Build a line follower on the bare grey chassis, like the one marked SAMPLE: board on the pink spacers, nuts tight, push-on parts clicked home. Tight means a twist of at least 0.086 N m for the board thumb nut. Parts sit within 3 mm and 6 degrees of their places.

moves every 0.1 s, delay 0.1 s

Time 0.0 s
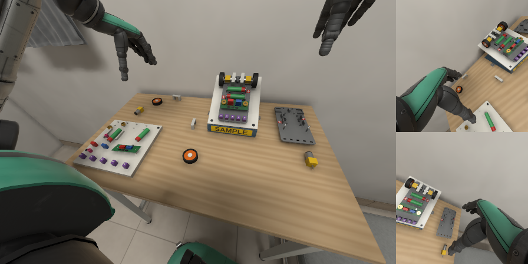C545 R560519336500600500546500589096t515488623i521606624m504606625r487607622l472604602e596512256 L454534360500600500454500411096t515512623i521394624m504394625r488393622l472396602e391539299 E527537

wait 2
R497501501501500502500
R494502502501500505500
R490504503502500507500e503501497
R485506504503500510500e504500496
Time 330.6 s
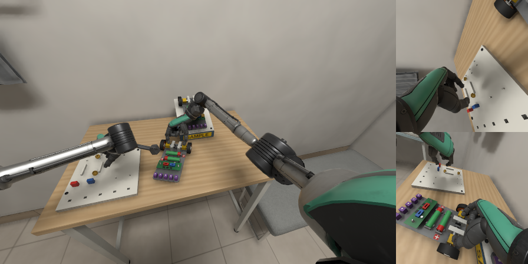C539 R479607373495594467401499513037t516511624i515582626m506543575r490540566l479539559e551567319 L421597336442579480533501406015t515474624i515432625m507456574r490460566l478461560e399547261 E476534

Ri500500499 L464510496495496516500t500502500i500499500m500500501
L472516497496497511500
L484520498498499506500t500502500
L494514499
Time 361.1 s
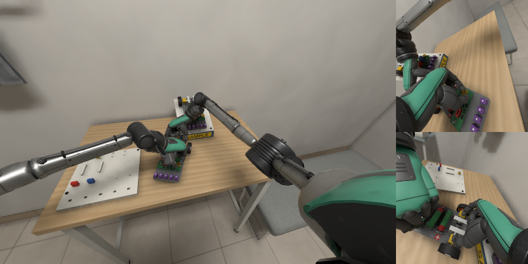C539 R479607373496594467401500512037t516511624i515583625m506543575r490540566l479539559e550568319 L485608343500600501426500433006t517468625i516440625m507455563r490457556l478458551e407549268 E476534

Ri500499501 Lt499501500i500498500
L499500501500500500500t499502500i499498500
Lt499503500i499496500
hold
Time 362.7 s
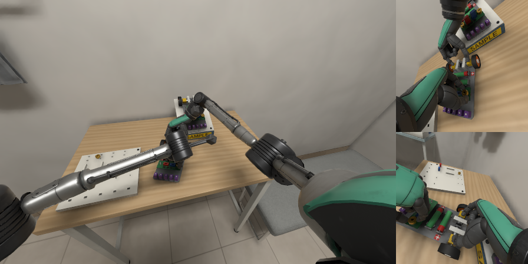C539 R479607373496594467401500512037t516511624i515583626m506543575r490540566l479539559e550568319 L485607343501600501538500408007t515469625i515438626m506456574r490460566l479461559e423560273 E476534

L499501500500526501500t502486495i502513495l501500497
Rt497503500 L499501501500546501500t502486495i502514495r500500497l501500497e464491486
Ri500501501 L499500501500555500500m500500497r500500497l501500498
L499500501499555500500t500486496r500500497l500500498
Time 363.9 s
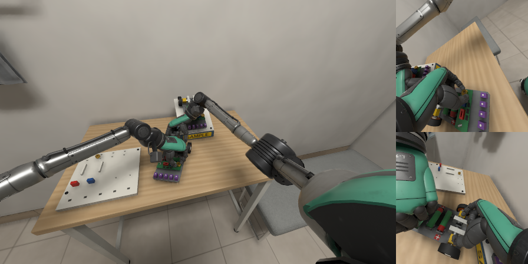C539 R479607373496594467401500512037t516511624i515582626m506543575r490540566l479539559e550568319 L485607342500600501412501453005t516467624i515439625m506456566r490460558l479460552e409553268 E476534

L500501501500464500500t500501500i500498500e493512490
L500501500500454500500t500502500i500498500e501528489
L500501501499448500500i500498500
L500500502500445500500
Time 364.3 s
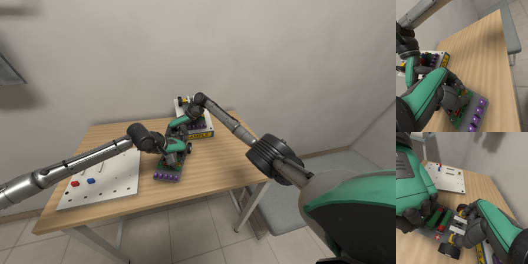C539 R479607373496594467401499512037t516511624i515582625m506543575r490540566l479539559e550568320 L485607342500600501432501427007t517468624i516437625m506456567r491460560l479460554e408558265 E476534

L500499502500444500500t498500500i499499500m500500503r500500502l500501502e524509512
L501500501500443501500t499496500i500504500m500501507r500500507l500501506
L500500502500443501500t499496500i500504500
L501500501500458501500m500500504e536504514
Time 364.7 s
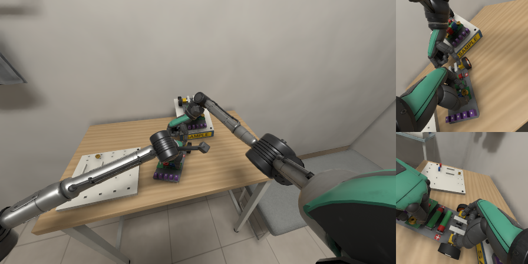C539 R479607373496594467401500512037t516511624i515582625m506543575r490540566l479539559e550568320 L485607342501600500515500401008t515469624i515435625m506456570r491460562l478461556e417564269 E476534

Ri500502500 L500500500500481502500t500497499i500502499r499499501
L499501501500509502500t501492498i501508498m500500498r500499498l501499498
Rt497503501 L499502501499535501500t502487496i502513496m500500497r500500497
L499501501499551500500t501487496i502513496m500500497r500500497l501500497e461491485
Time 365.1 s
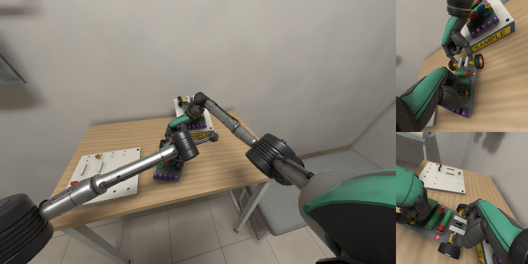C539 R479607373495594467401499512036t516512624i515583625m506543575r490540566l479539559e550568319 L485607342500600501544501410004t515467624i515438625m506457574r490460566l479461559e424565271 E476534

L499501501500556500500t501486496i502513496m500500497r500500497l501500497
Ri500500499 L499500501500555499500m500500497r500500497
Ri500499500 L499501501500552499500m500500497r500500497l500500498e479485493
L499501501500550499500m500500497r500500497l500500498
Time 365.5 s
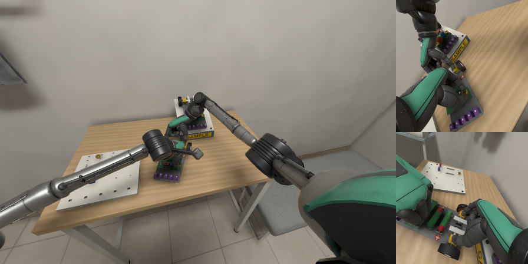C539 R479607373496594467401500512038t516511625i515584625m506543575r490540566l479539559e550568320 L485607342499600500471500404003t516465624i515439625m506456570r490460562l479461556e411561266 E476534

L499501502500548499500
L499500502500545499500t500490497i502510497m500500498r500500498l500500498
Rt498503499i500499500 L500500501500531499500t500496499i501504499m500500501r500500501l501500500
L500501501500514499500t500501500i500499500l500500501
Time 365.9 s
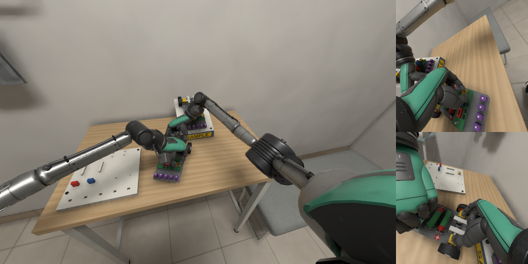C539 R479607373496594467401500512037t516511625i515583625m506543575r490540566l479539559e550568320 L485607342499600501417500445003t516465624i516439625m506456567r491460559l479460553e409557267 E476534

L500501501t500501500
Lt500501500i500498500
Lt500502500i500498500
Lt500503500i500497500
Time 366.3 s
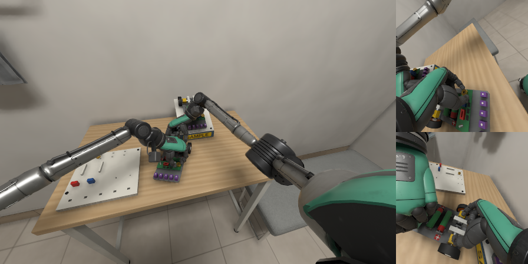C539 R479607373496594467401500512037t516511624i515583625m506543575r490540566l479539559e550568319 L485607342500600501411500455006t516468625i516437625m507456568r491460560l479460554e411557268 E476534

hold
L500500501500494499500t499503500i499499500m500500502r500500502l500500502
L499500501499478499500
L499501501499462500500m500500502e493510490
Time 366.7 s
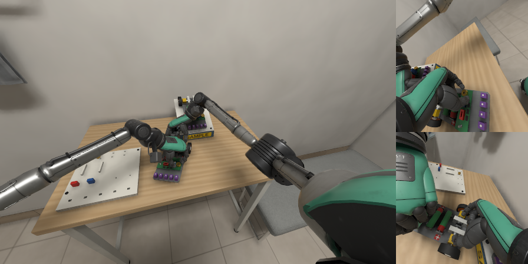C539 R479607373496594467401499512037t516511624i515583625m506543575r490540566l479539559e550568319 L485607342501600501412501452010t516471625i516435625m507456569r491460561l479461555e410558267 E476534

Ri500498500 L500500501500454500500m500500502r500500502l500500502
Rt497503500 L500500501500451500500m500500502
L500499502500450500500m500500502r499500502l500500502
L501500502500447501500t500499500i500501500m500500503r499500503l501500502
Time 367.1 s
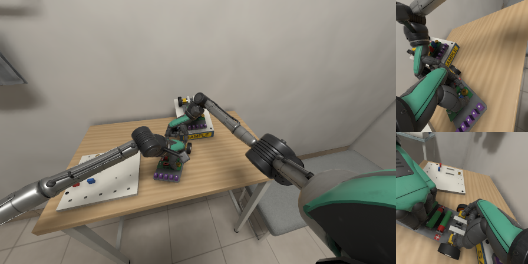C539 R479607373496594467401499512037t516511624i515583625m506543575r490540566l479539559e550568319 L484607342501600500464500407011t515472625i515434625m507457571r491460564l478461558e409561265 E476534

Ri501499500 L501500501500445501500t500494500i501505500
L500500501500444501500
L500500501500458501500t500497499i500503499
Ri500499500 L501500501500480501500t501493498i501508498m500500499r500500498l500500499
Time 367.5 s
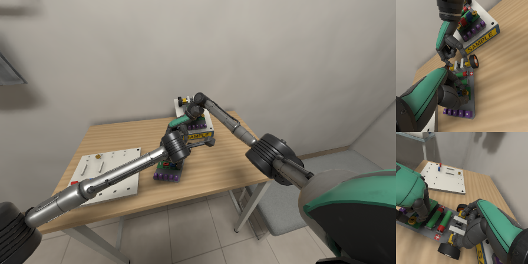C539 R479607373496594467401500512037t516511624i516582625m506543575r490540566l479539559e550568319 L485607343502600501539500408006t515468625i516438626m507457574r490460566l479461559e421567269 E476534

L500500501499509501500t501488496i502513496m500500497r500500497l500500497e493495500
Rt497503501 L499501501499535501500t501486496i502514496
Ri499499500 L498501501500550501500m500500497r500500497l501500497
L499501500500555500500m500500497r500500497e464490485
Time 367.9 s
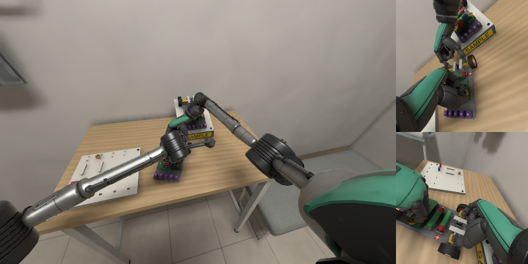C539 R479607373496594467401500512037t516511624i516582625m506543575r490540566l479539559e550568319 L485607343500600500517500401003t515466624i516440625m507457571r490460563l479461557e421566269 E476534

Ri499500500 L499501500500554499500m500500497l501499498
Ri500501500 L499501501500553499500m500500497r500500497l500500498
L499501501500552499500e489484500
L499501501500550499500t500489497i502512496m500500497r500499497l500500498
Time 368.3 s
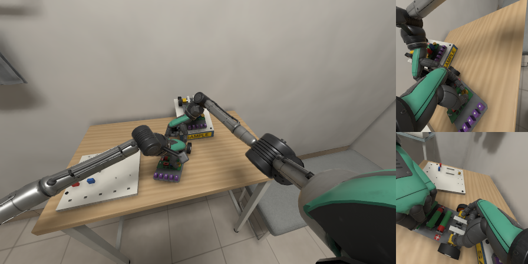C539 R479607373496594467401500512036t516511625i515581625m506543575r490540566l479539559e550568320 L485607342499600500451500413003t516466624i515439625m507456568r490460561l479460555e409561265 E476534

Ri500501500 L499501501500542499500t500493498i501508498m500500498r500500499
Rt498503499 L499500501500525498500t500498500i500502500m500500501r500500501l500500501
L499501501500505499500t500501500i500499500
L499501501499480500500t500501500i500499500e494503494
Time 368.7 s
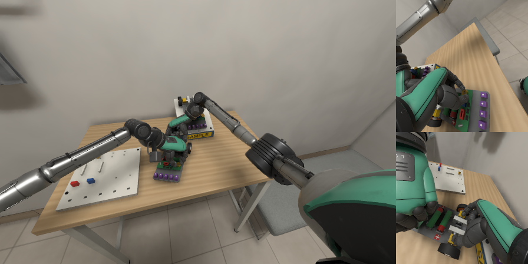C539 R479607373496594467401500512036t516512624i515582625m506543575r490540566l479539559e550568319 L485607342501600501411501454004t515467624i515438626m507456567r490460559l478460554e410558267 E476534

Rt497503500 L499501501499461500500t500502499i500498499
L500500501500453499500t500503500i500498500
L500500501500452500500t500503500i499498500
L501500501500450500500i499498500
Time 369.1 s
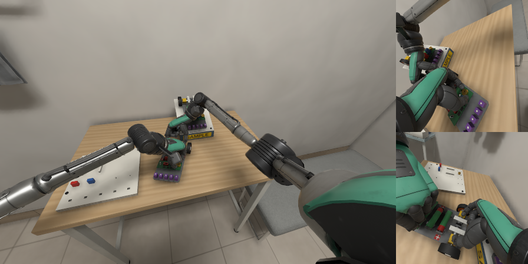C539 R479607373496594467401500512037t516511624i515582625m506543575r490540566l479539559e550568319 L484607342500600500441500419008t515468624i515436625m507456568r490460560l478460554e408559265 E476534

Ri500501500 L501500501500447500500t500500501i500502499m500500504r500500503l501500503
L501500502500445500500t500499500m499500507r500500506l501501505
L501500501500444501500t500494499i501507499m499500505r500499504l501500504e542508519
L501500501500458501500t500496500i500501501m499500503r500499503l500500503
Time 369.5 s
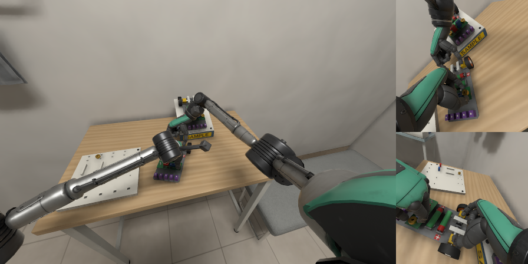C539 R479607373496594467401500512037t516511624i515582625m506543575r490540566l479539559e550568319 L484607343502600501522501403008t515470625i515437625m506457573r490460564l479461558e416564268 E476534

Lt500499500i500503501m500500501l500500501
L500501501499510501500t501496499i501503499
L499501501499535501500t501490497i501508497m500500497r500500497l500500497
L499501500499550500500t501488496i501510496l501500497e463490486
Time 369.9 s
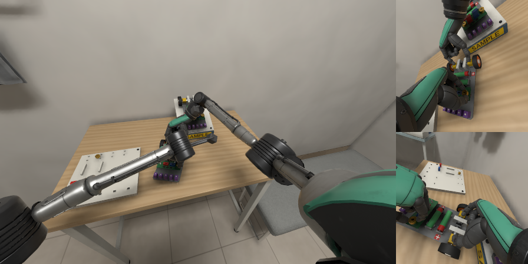C539 R479607373496594467401500512037t516512624i515583625m506543575r490540566l479539559e550568319 L485606343500600501535501406005t515468624i516439625m506457574r490459566l479461560e423565271 E476534

L499501500500554500500t501488496m500500497
L499501501500554500500i502511496m500500497r500500497l501499497
L499501501500554499500t500487496i502513496m500500497
L499500501500551498500m500500497r500500497e489484499
